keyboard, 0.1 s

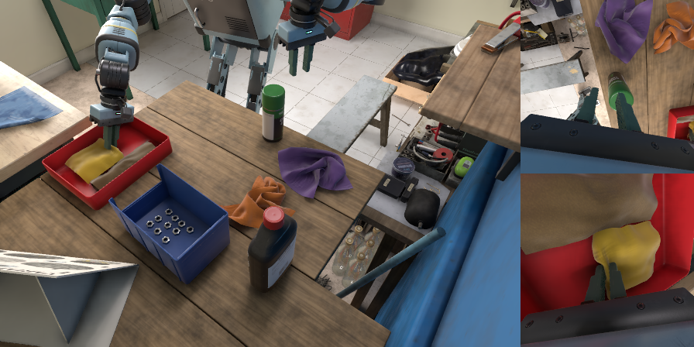R -451 715 746, -25 90 -36, -54 -44 -72, 9. L 97 496 794, -1 100 -1, -88 -1 -48, 30. Base. Camera 750, -1 75 66, 100 1 0

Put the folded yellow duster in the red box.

R> z10
